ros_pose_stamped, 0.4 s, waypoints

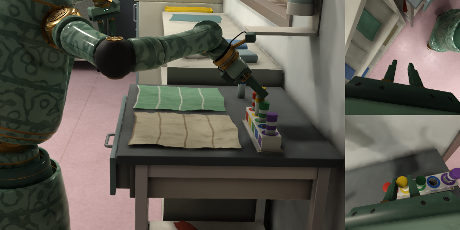R 561 -559 892, 66 -33 -67, -45 -89 -1, 26. L 422 198 921, 17 0 -99, -99 0 -17, 30. Base. Camera -284 -1596 1258, 46 83 -32, 88 -48 3
right_pose: {position: {x: 0.5610, y: -0.5588, z: 0.8919}, orientation: {x: 0.889, y: -0.213, z: 0.396, w: 0.092}}
right_gripper: {position: 0.0258}
left_pose: {position: {x: 0.4221, y: 0.1977, z: 0.9207}, orientation: {x: -0.704, y: 0.705, z: -0.059, w: 0.062}}
left_gripper: {position: 0.0300}
base: {forward: 0.0000, left: 0.0000, turn_left: 0.000}

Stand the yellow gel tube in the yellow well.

right_pose: {position: {x: 0.5611, y: -0.5595, z: 0.8817}, orientation: {x: 0.892, y: -0.213, z: 0.389, w: 0.090}}
right_gripper: {position: 0.0238}
left_pose: {position: {x: 0.4217, y: 0.1978, z: 0.9205}, orientation: {x: -0.704, y: 0.705, z: -0.059, w: 0.062}}
